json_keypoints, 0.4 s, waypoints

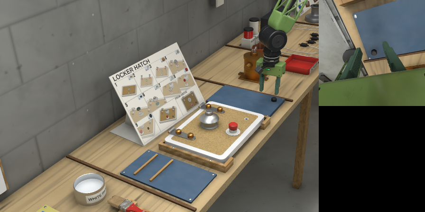R 743 -15 84, 1 0 -100, 65 -76 0, 56. Base. Camera 1587 1500 979, -20 -85 -48, -96 27 -7
{"arm": {"points": [742.0, -14.8, 204.3, 718.3, 14.3, 84.2, 767.6, -43.7, 84.5]}, "base": [0.0, 0.0, 0.000]}

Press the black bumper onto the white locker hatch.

{"arm": {"points": [699.7, -44.8, 191.9, 675.1, -16.7, 71.7, 724.8, -74.2, 72.1]}, "base": [0.4, 0.3, 0.000]}
